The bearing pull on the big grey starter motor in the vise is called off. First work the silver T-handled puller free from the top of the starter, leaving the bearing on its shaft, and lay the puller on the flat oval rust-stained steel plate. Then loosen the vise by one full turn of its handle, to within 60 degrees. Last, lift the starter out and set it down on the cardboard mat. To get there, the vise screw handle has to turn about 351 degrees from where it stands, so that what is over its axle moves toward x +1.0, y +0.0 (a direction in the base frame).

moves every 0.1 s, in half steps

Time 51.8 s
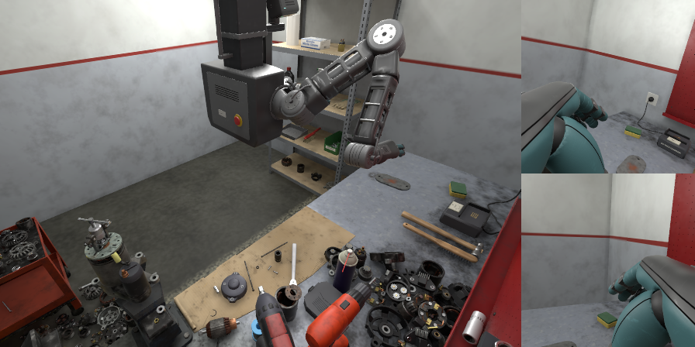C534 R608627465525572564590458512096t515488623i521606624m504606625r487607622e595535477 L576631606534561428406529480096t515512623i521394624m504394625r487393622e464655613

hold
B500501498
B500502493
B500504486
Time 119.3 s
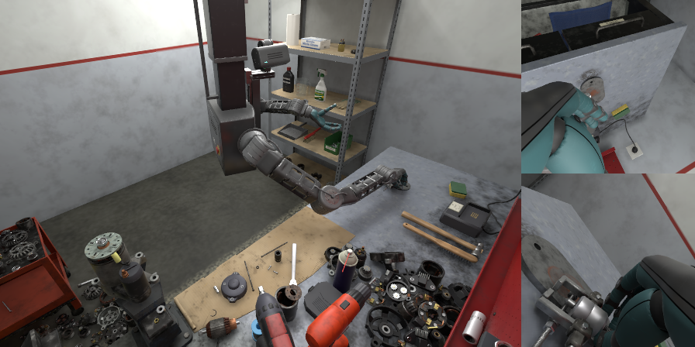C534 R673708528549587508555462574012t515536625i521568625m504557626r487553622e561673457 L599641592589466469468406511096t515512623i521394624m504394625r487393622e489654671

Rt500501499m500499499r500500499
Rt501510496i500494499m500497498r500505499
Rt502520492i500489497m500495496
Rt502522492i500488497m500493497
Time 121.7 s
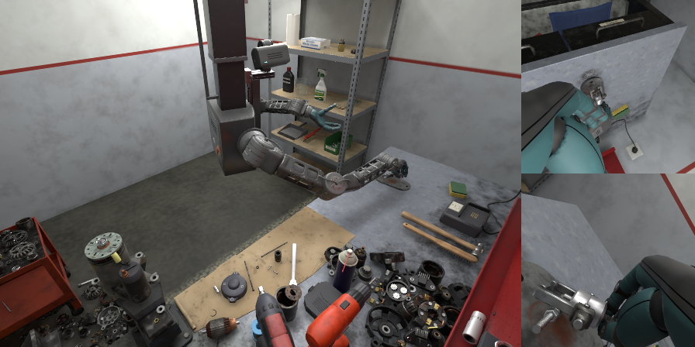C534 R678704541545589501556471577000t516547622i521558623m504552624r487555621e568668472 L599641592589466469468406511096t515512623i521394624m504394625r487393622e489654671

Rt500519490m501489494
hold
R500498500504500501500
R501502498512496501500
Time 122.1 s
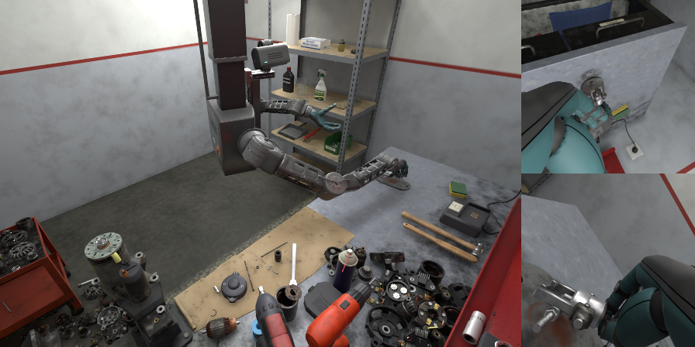C534 R678704541545589502556470577000t516548622i521558623m504551624r487554621e568668473 L599641592589466469468406511096t515512623i521394624m504394625r487393622e489654671

R504508495521494500500i500491496
R504510493525492499500
R504508493525492499500t499518491
R506506495525490501500i499491497
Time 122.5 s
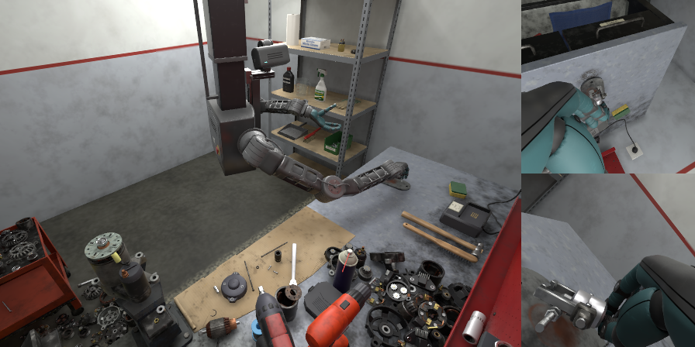C534 R679706540545587520551456574000t516548622i521557623m504551624r487554621e566670471 L599641592589466469468406511096t515512623i521394624m504394625r487393622e489654671

R506510495525492501500
R502508499
R501506498506498500500m501489494
R500504500
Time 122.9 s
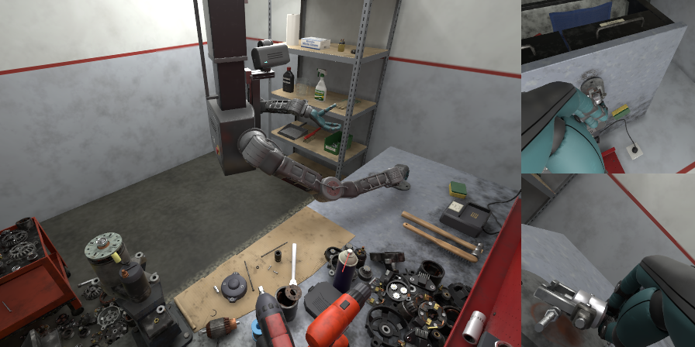C534 R679708540544585530549450571000t516547622i520557623m505551624r487554621e565672473 L599641592589466469468406511096t515512623i521394624m504394625r487393622e489654671

R502504501r500499500
R500504500
R500504500
R500506500
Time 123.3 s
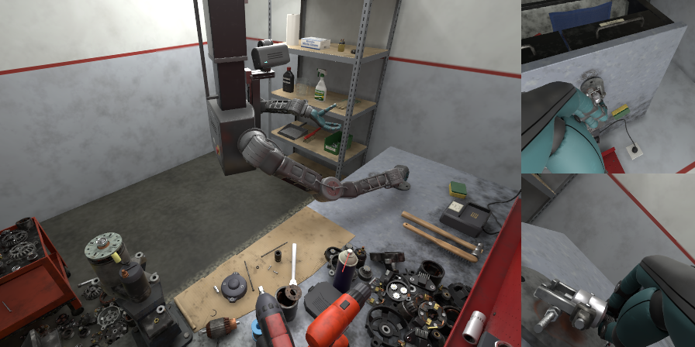C534 R679709540544585530549450571000t516547622i520557623m506551624r487553621e565673474 L599641592589466469468406511096t515512623i521394624m504394625r487393622e489654671

R500506500
R500504500
hold
R500498500
Rt503522488i500492497
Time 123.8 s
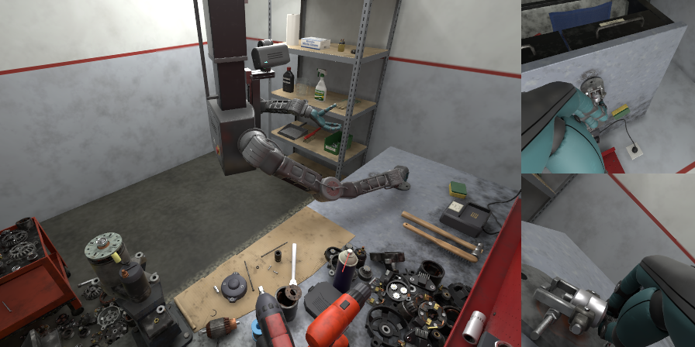C534 R679710540544585530549450571000t516547622i520557623m506551624r488553621e565673474 L599641592589466469468406511096t515512623i521394624m504394625r487393622e489654671

hold
hold
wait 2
R502498501t501512494i500495498m499494497
Rt500501500i500499500m500499500
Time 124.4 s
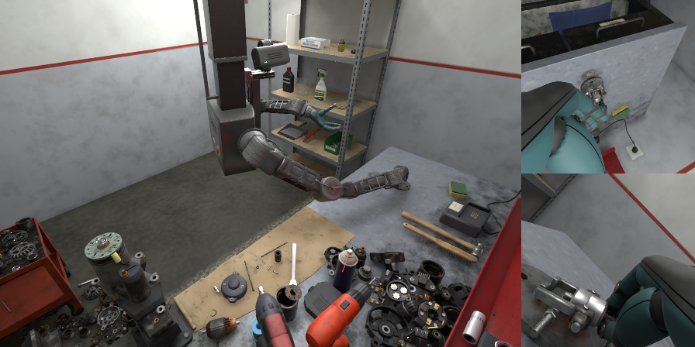C534 R679710540544585530549450571000t517548622i520558623m505552624r488553621e565673474 L599641592589466469468406511096t515512623i521394624m504394625r487393622e489654671

Rt500498500i500502500m501502500r500502500
Rt500497500i500504500m501504500r500505500
Rt499488501i500511501m501512501r500511500
Rt499472501i500526501m500523501r500522500
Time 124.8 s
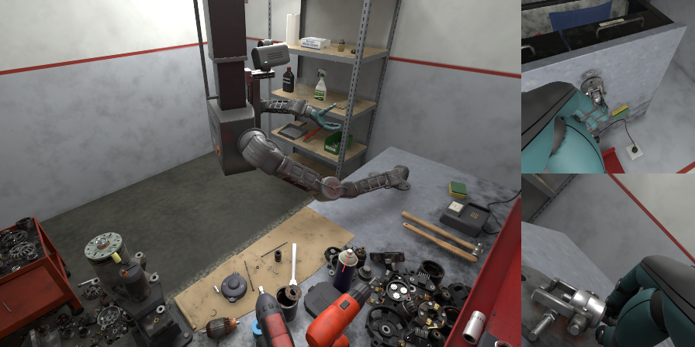C534 R679709540544585530549450571009t516539623i521566624m506560625r487561621e565673474 L599641592589466469468406511096t515512623i521394624m504394625r487393622e489654671

Rt498470501i500524501m500519501
Rt499481501i500512501m499510500r500514500
R499506498t499487501i500498500m498506499
Rt500488501r500503500
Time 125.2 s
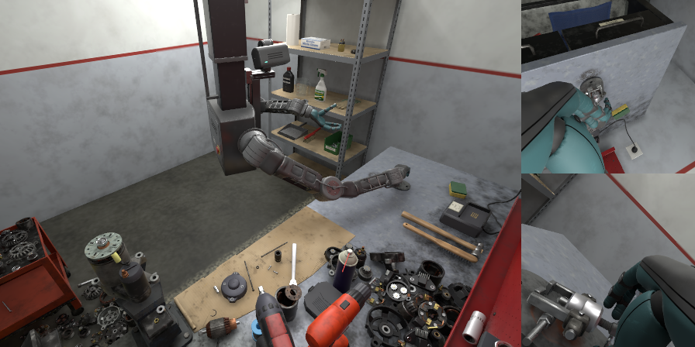C534 R679708541544585530549449571043t515521623i521581625m505577625r487579621e565673474 L599641592589466469468406511096t515512623i521394624m504394625r487393622e489654671

Rt499487501
Rt500486501
Rt499486501
Rt500486501
Rt500485501
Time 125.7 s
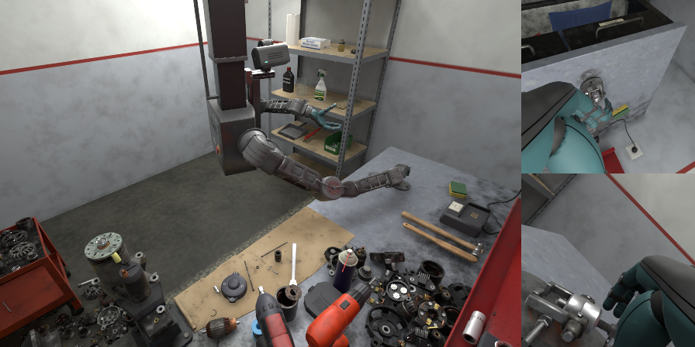C534 R680708541544584530549449571046t515518624i521579625m504579625r487580621e565672474 L600641592589466469468406511096t515512623i521394624m504394625r487393622e489654671

hold
Rt500485500
Rt499485500
Rt499484500
hold
Rt499484500
R495514494t500484500
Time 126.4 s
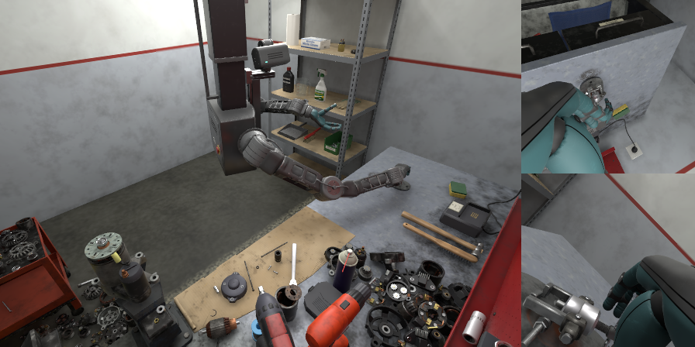C534 R680707541544584530549449571049t515516624i521579625m504579625r487580621e566672474 L600641592589466469468406511096t515512623i521394624m504394625r487393622e489654671

R493512496t500484500
R492508498t500484499
R492504500
R493496502
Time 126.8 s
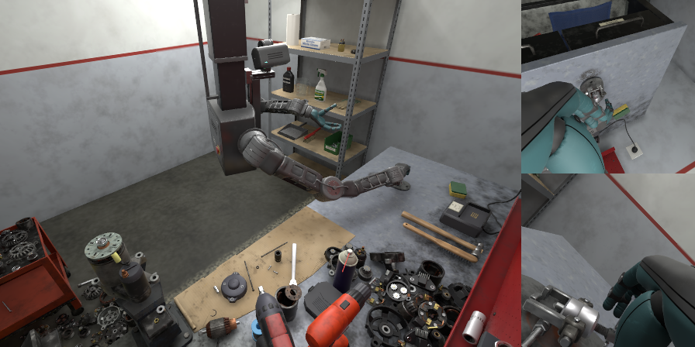C534 R679706541544585530549450571057t514507624i521579625m504579625r487580621e566672474 L599641592589466469468406511096t515512623i521394624m504394625r487393622e489654671

R493486502t501491500
R492472506t501497500
R493458510t500508501
R494452513t500512500
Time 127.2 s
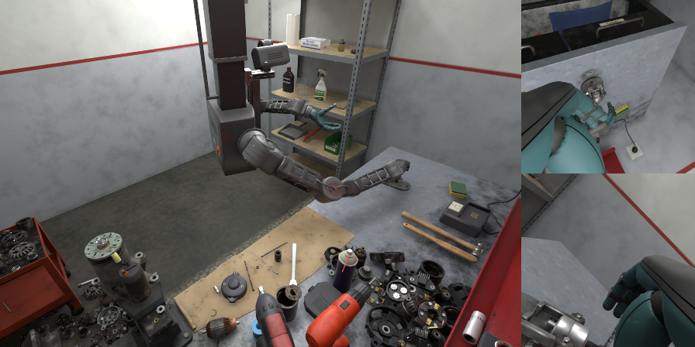C534 R678700542544585530549450571059t515505625i521579625m504579625r487580621e566671471 L599641592589466469468406511096t515512623i521394624m504394625r487393622e489654671

R494448513t500511500
R492446512
R488440507502502501500
R475430499505504504500
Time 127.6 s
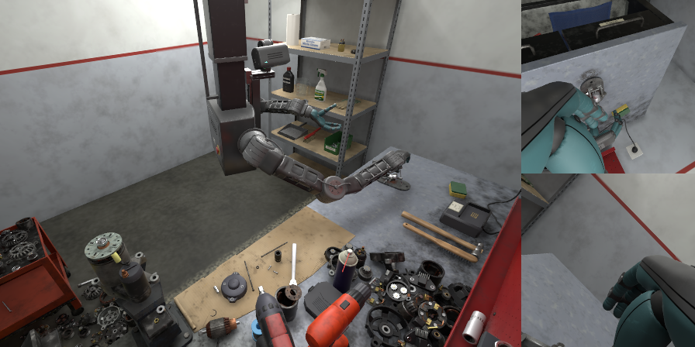C534 R676688545544585530550449570051t515514624i521579625m504579625r487580621e567669468 L599641592589466469468406511096t515512623i521394624m504394625r487393622e489654671

R459430482510506509500t500501500
R442448456515512513500
R431464436520514516500
R426470431524516519500e449508402
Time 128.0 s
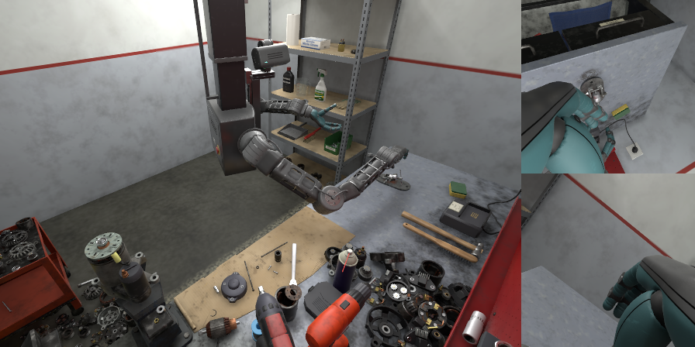C534 R663677535539585536560447559050t515514624i521579625m504579625r487580621e561670453 L599641592589466469468406511096t515512623i521394624m504394625r487393622e489654671

R428470431524516519500
R430470432524516519500
R428470431524516519500
R428468431524516519500
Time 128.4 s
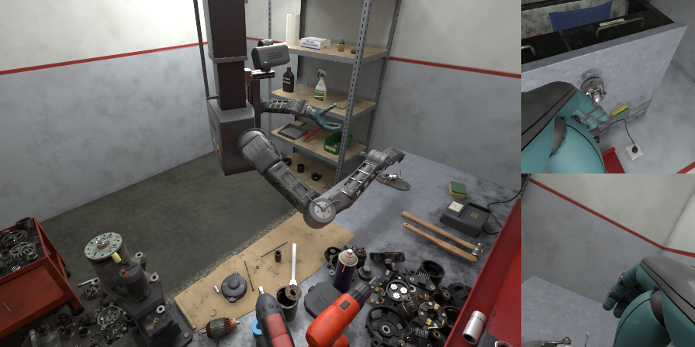C534 R648671521533583546574447542050t515514624i521579625m504579625r487580621e550669434 L599641592589466468468406511096t515512623i521394624m504394625r487393622e489654671

R429470430524516517500
R429470430524516517500
R433472437522514519500
R444476448516512515500e440428433
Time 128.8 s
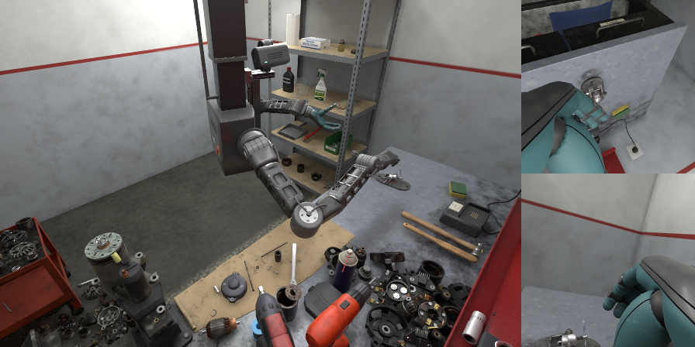C534 R635665508529579554583451527050t515514624i521579625m504579625r487580621e535661417 L599641592589466468468406511096t515512623i521394624m504394625r487393622e489654671

R456480458515510513500e449444452
R457482463514508510500e447494474
R450480456517510513500e436550492
R441476445518514516500e426576504
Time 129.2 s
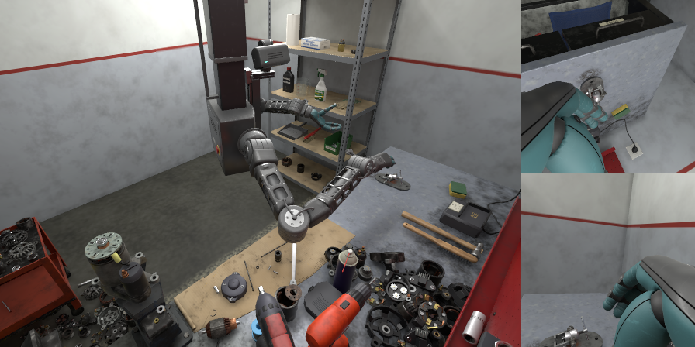C534 R624660499526574562589457513050t515514624i521579625m504579625r487580621e523659410 L599641592589466469468406511096t515512623i521394624m504394625r487393622e489654671

R435472436520516516500
R431470430520516516500
R429470428522516519500
R429470430522516519500
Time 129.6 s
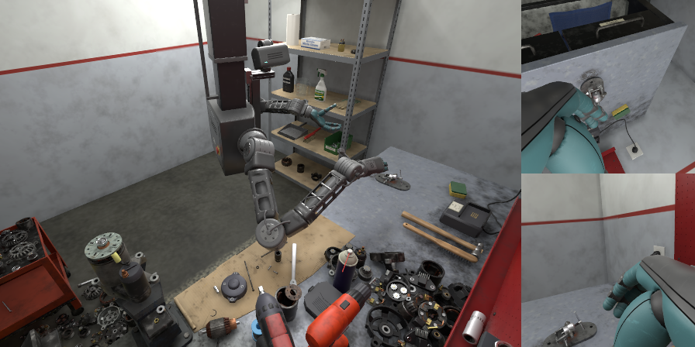C534 R609653484526567570594467497050t515514624i521579625m504579625r487580621e506674413 L599641592589466469468406511096t515512623i521394624m504394625r487393622e489654671

R428468431522516517500
R430470432522516517500
R449478452517510513500e456522516
R477490479
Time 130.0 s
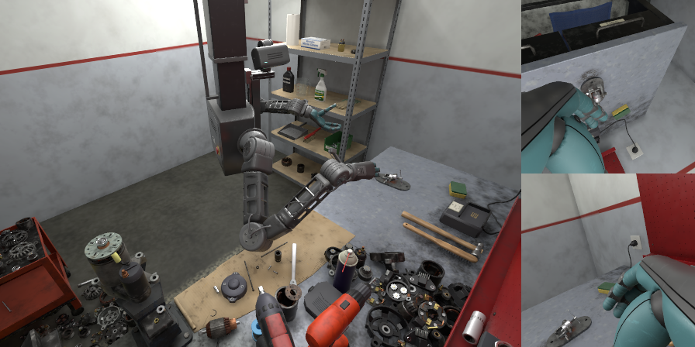C534 R596648473526560576596478484050t515514624i521579625m504579625r487580621e493682418 L599641592589466469468406511096t515512623i521394624m504394625r487393622e489654671

hold
hold
hold
Rt508504501i501506500m500502501
Rt535522497i502526497m500516503r500507501
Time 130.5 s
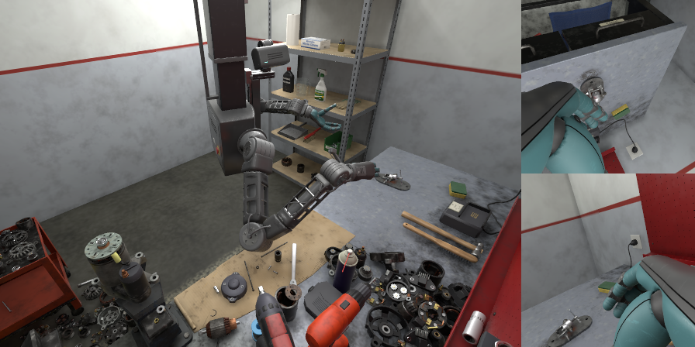C534 R596648473526560576596478484050t515514624i521580625m504579625r487580621e492682418 L599641592589466469468406511096t515512623i521394624m504394625r487393622e489654671

Rt551544483i504545487m500542498r499522501
Rt544562465i505551476m500559486r496550488
Rt510567455i504535478m500554476r496552479
Rt488550464i502517486r497537478
